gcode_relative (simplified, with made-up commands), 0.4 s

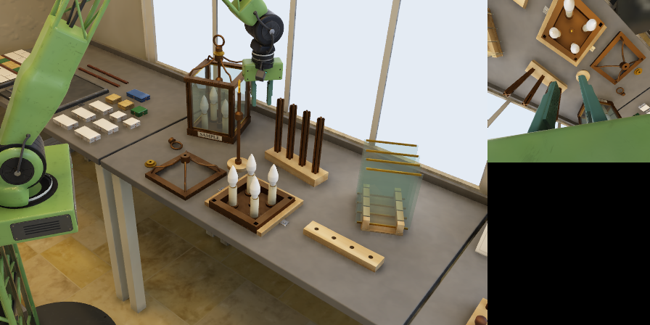R 755 40 316, 0 -1 -100, -99 16 0, 34. Base. Camera 258 -1290 1029, 27 80 -54, 95 -31 2

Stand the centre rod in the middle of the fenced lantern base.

G91 G1 X-9.1 Y65.0 Z33.4 A0.2 B0.0 C31.4 S34.4
